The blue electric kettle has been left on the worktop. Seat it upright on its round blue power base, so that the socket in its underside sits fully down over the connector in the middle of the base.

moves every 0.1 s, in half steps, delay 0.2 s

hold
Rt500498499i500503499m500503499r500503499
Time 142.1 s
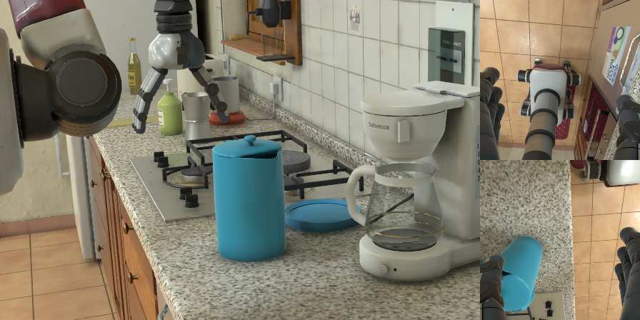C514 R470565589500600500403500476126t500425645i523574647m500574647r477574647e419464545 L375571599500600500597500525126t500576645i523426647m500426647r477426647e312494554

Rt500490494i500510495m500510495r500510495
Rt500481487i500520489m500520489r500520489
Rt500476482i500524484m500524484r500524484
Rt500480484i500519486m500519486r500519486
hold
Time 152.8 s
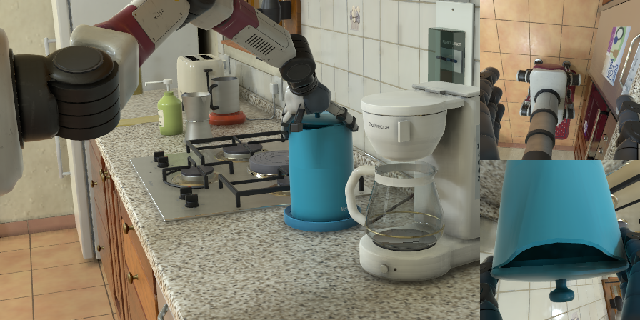C514 R538590676525572565407499537126t500423643i523569648m500574645r477574646e472513589 L375571599500600500597500524126t500576645i523426647m500426647r477426647e312494554

Rt500498500i500503499m500503499r500503498
R501504502t500498500i500504499m500503499r500504498
Rt500495497i500509495m500508496r500509495
Ri500509495m500507496r500506497
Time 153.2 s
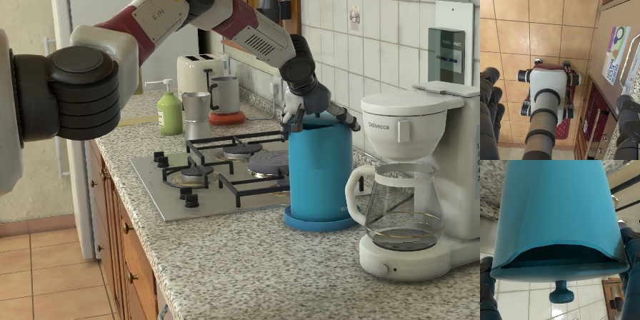C514 R538591676526572565407500537126t500417641i523573647m500578644r477577645e472514589 L375571599500600500597500524126t500576645i523426647m500426647r477426647e312494554

Rm500503498r500503498
Rt500499500
Rt500501501m500499501
Rm500499501
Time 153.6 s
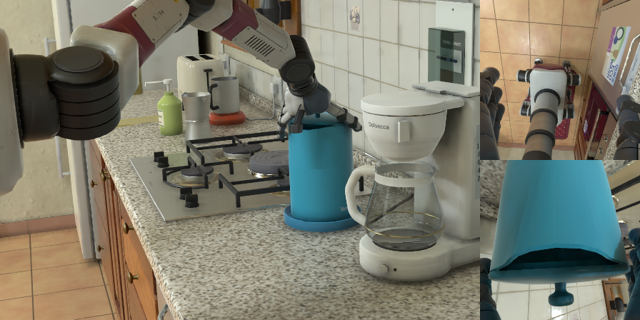C514 R538591676526572565407500537126t500414639i523582642m500584641r477583642e472514589 L375571599500600500597500524126t500576645i523426647m500426647r477426647e312494554

R499498498t500498498i500504497m500502498r500503497
R497492492t500493495i500508495m500506495r500507495
R495482484i500507495
R488466472
R482454459t500498498
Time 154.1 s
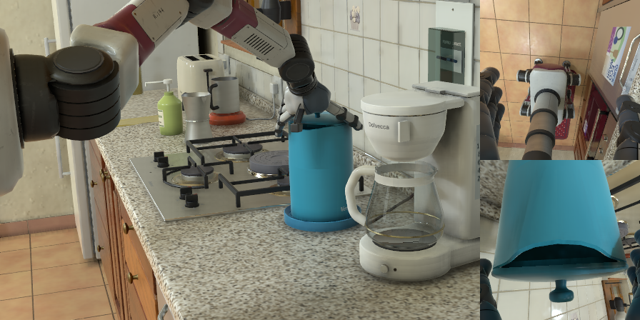C514 R538590675526572565407500537126t500412637i523587639m500586639r477586638e472513588 L375571599500600500597500524126t500576645i523426647m500426647r477426647e312494554

R477440448e490414459
R476434439e487410451
R477438443
R481448453
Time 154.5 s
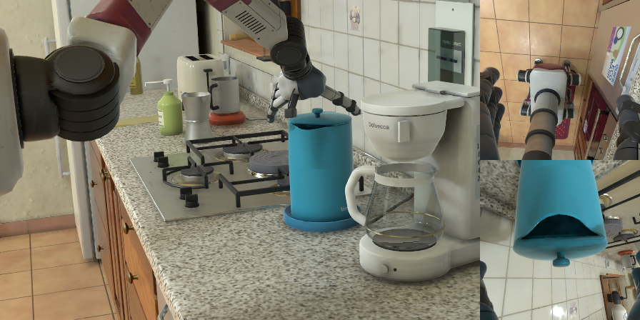C514 R534579666526572565407500537126t500409635i523589637m500589637r477589637e471498582 L375571599500600500597500524126t500576645i523426647m500426647r477426647e312494554

R490470473
hold
hold
hold
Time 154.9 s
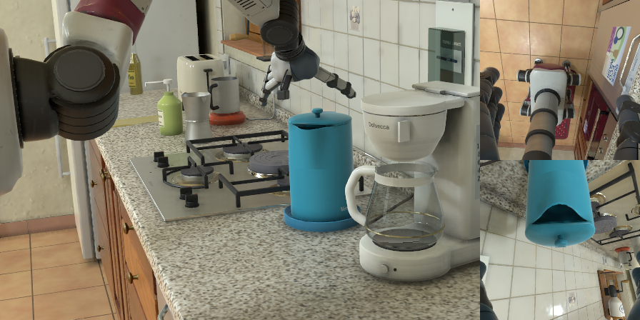C514 R531570657526572565407500537126t500409634i523589636m500589637r477589637e467485574 L375571599500600500597500524126t500576645i523426647m500426647r477426647e312494554

hold
hold
hold
hold
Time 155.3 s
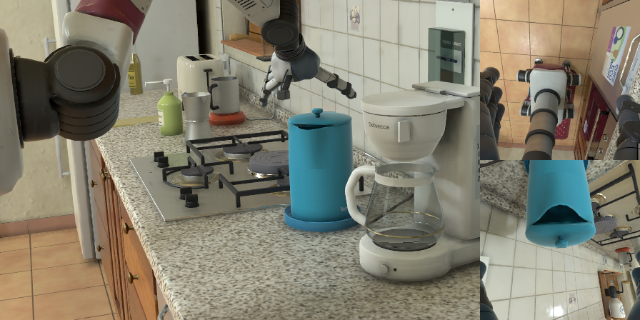C514 R531570658526572565407500537126t500409634i523589636m500589637r477589637e467486575 L375571599500600500597500524126t500576645i523426647m500426647r477426647e312494554

hold
hold
hold
hold
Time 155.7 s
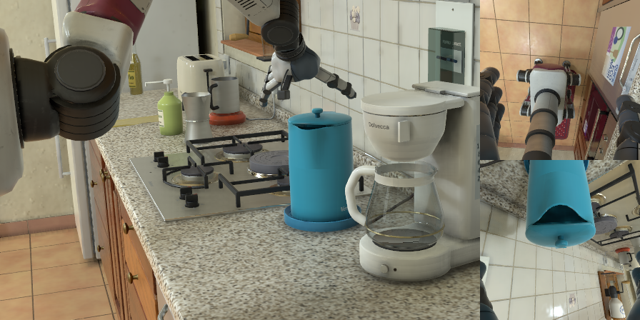C514 R531570658526572565407500537126t500409634i523589636m500589637r477589637e467486575 L375571599500600500597500524126t500576645i523426647m500426647r477426647e312494554

hold
hold
hold
hold
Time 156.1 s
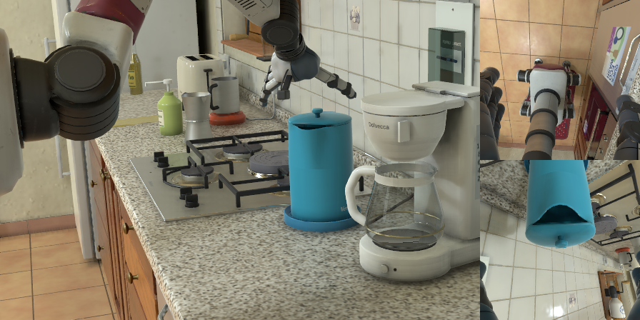C514 R531570658526572565407500537126t500409634i523589636m500589637r477589637e467486575 L375571599500600500597500524126t500576645i523426647m500426647r477426647e312494554

done
